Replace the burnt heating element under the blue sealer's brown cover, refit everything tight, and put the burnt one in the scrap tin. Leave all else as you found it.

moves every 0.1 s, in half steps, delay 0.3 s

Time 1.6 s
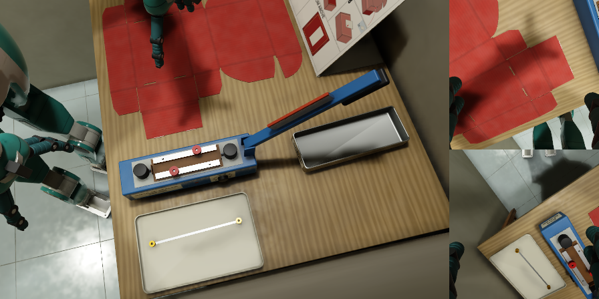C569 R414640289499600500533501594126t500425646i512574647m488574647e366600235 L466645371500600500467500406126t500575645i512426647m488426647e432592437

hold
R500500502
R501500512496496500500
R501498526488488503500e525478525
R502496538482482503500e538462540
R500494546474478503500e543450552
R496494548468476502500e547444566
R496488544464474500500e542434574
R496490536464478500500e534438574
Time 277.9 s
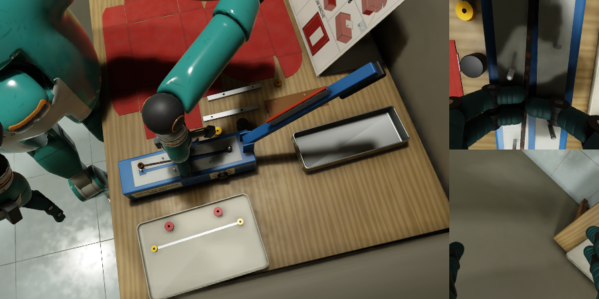C569 R410635264476587458552548570126t500425646i512574647m488574647e361575249 L468690317500600500518500402000t500510629i512493630m488493630e505624381

L500478500
L500478500
L500486500m500503499
Li500501500
hold
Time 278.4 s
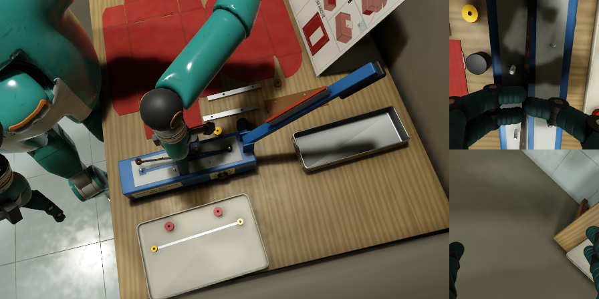C569 R410635264476587458552548570126t500425646i512574647m488574647e361575249 L468685317500600500518500402000t500509629i512494630m488492630e505622381

Lt500498500i500501500
Lt500499500i500501500m500501500
hold
Lt500503500i500497500m500497500
Lt500508501i500492501m500492501
Lt500510501i500490501m500490501
Lt500507501i500492501m500492501
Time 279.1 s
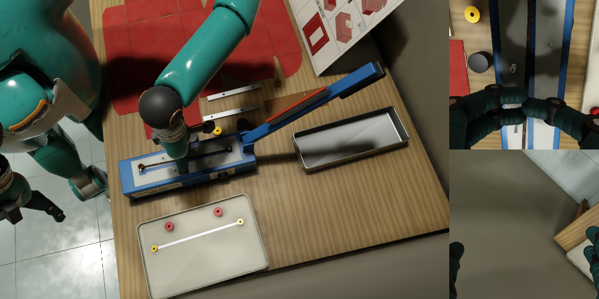C569 R410635264476587458552548570126t500425646i512574647m488574647e361575249 L468685317500600500518500402000t500507628i512495630m488495630e505621381

hold
hold
hold
hold
hold
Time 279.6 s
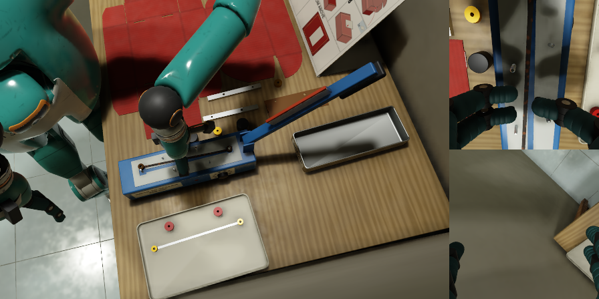C569 R410635264476587458552548570126t500425646i512574647m488574647e361575249 L468685317500600500518500402015t500517630i512485631m488485631e505621381

L500502500
L500506498
L500510498498498498500
L500512498
L500512498500498500500
L502512498
L502512500
L500510500
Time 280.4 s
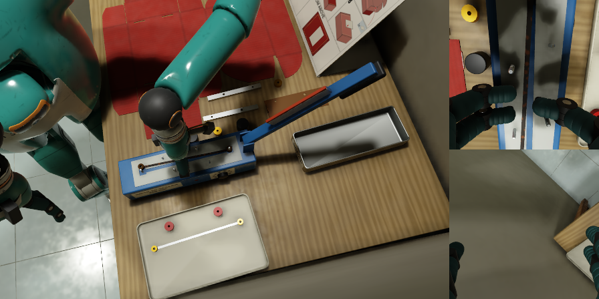C569 R410635264476587458552548570126t500425646i512574647m488574647e361575249 L468687316501600499519499402015t500517630i512485631m488485631e505623381

L500510500
L500512500
L500512500
L500500500
hold
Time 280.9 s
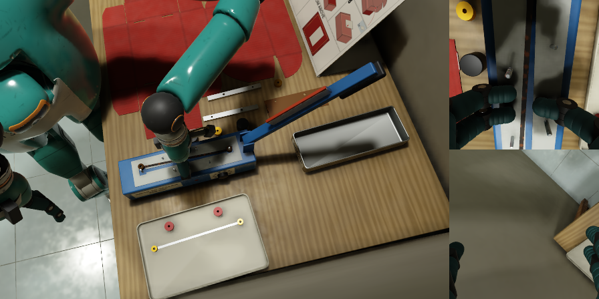C569 R410635264476587458552548570126t500425646i512574647m488574647e361575249 L468690316500600500519500402015t500517630i512485631m488485631e505624381

hold
hold
hold
L500500500
hold
L500502500i500499500
